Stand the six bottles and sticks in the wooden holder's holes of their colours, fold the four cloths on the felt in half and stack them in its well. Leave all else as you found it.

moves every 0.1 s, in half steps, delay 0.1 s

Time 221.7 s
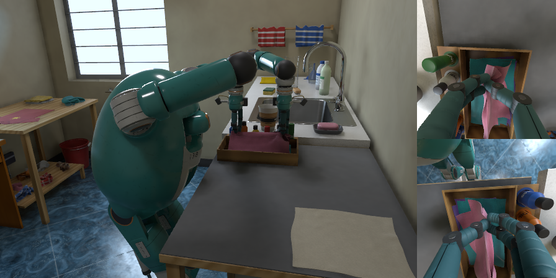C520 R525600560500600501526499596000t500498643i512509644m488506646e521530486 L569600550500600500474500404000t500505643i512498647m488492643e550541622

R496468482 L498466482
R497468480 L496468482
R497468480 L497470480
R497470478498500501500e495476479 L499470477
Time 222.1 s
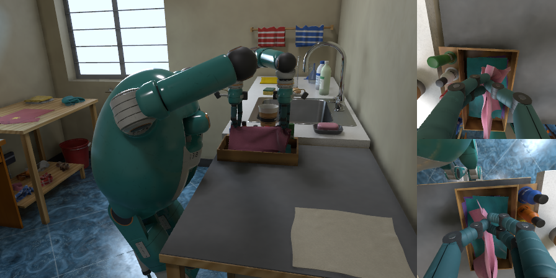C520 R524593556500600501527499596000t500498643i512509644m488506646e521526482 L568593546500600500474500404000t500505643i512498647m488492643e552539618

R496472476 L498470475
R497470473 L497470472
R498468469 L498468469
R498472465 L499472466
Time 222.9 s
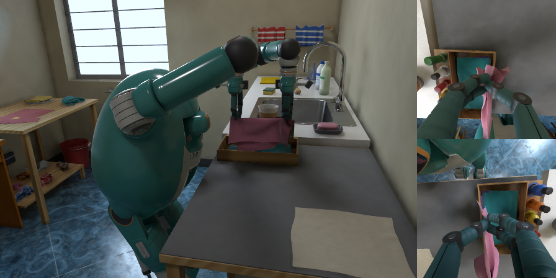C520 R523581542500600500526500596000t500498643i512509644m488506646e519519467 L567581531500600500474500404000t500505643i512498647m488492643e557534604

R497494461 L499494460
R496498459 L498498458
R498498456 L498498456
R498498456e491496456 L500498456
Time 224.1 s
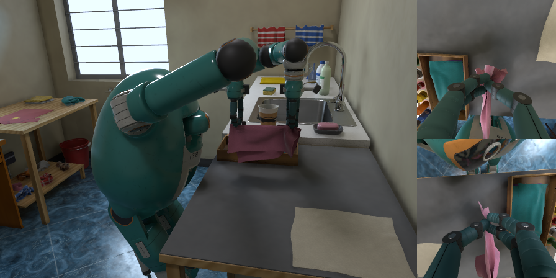C520 R520580514501600500526500596000t500498643i512509644m488506646e513520440 L565580503500600500474500403000t500505643i512498647m488492643e560533577

R494504464 L494504464
R494504464 L494506464
R492504465 L494506464
R493506467 L495504466
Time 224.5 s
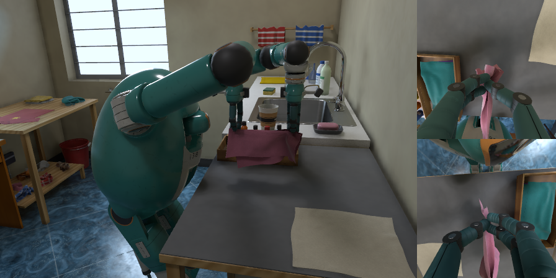C520 R519581506501600500526500596000t500498643i512509644m488506646e510521432 L564582495500600500474500403000t500505643i512498647m488492643e560533569

R493506468501498502500 L493506468
R494506470e481500469 L494506470
R492506471500500500500e480498473 L494506470
R493506473 L495506472
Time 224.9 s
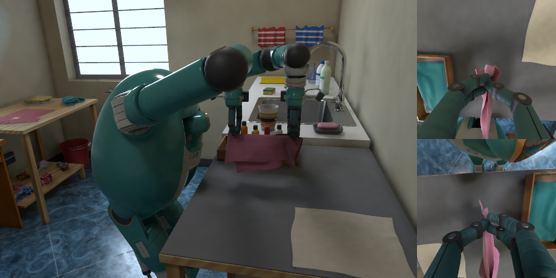C520 R517583499500600500526500597000t500498643i512509644m488506646e506522425 L562583488500600500474500403000t500505643i512498647m488492643e558534562

R492506475 L495506474
R492506475 L494506477
R494506477 L495504479
R495506480 L495506480
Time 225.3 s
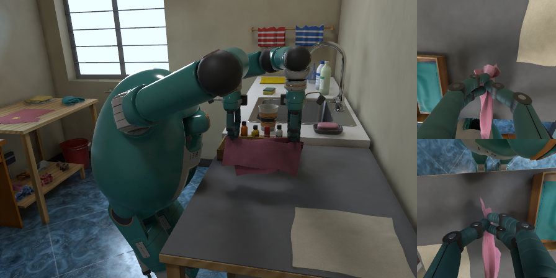C520 R516584493500600500526500597000t500498643i512509644m488506646e503523420 L561584483500600500474500403000t500505643i512498647m488492643e557535557

R496504482 L496506482
R495504485 L497504484
R495504487 L497504486
L497502492
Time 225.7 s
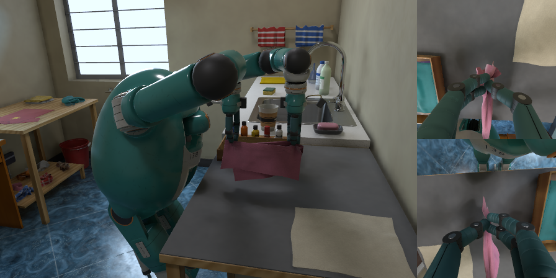C520 R515585490500600500526500597000t500498643i512509644m488506646e501525417 L560585479500600500474500403000t500505643i512498647m488492643e556535553

R499500498
hold
hold
hold
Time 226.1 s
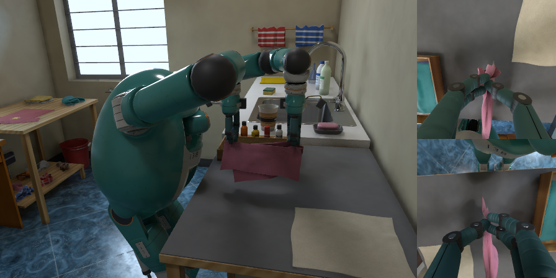C520 R515585490500600500526500597000t500498643i512509644m488506646e500525417 L560585479500600500474500403000t500505643i512498647m488492643e556535553

hold
hold
hold
hold
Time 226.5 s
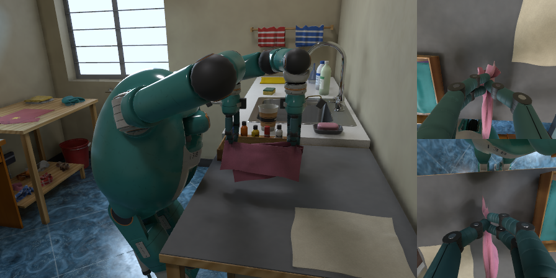C520 R515585490500600500526500597000t500498643i512509644m488506646e500525417 L560585479500600500474500403000t500505643i512498647m488492643e556535553

hold
hold
hold
hold
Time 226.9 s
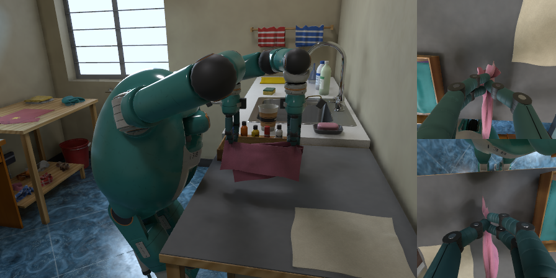C520 R515585490500600500526500597000t500498643i512509644m488506646e500525417 L560585479500600500474500403000t500505643i512498647m488492643e556535553

hold
hold
hold
hold
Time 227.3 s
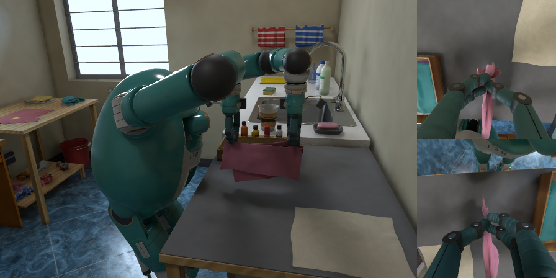C520 R515585490500600500526500597000t500498643i512509644m488506646e500525417 L560585479500600500474500403000t500505643i512498647m488492643e556535553

R504504499 L504504499
R508508497 L508508497
R510512499 L509512497
R510514499 L512514498
